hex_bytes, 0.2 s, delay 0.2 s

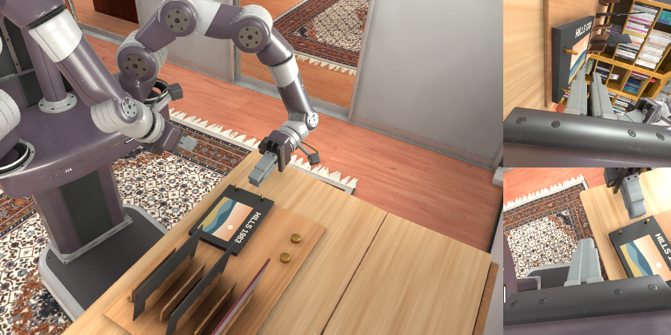R -134 577 760, 48 71 52, 74 0 -67, 0. L 18 678 755, -56 24 -79, -11 -97 -22, 9. Base. Camera 741, 1 65 76, 100 -1 0

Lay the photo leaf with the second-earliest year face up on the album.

800800800800800800FF18538B98497EA82596FBA9800800800
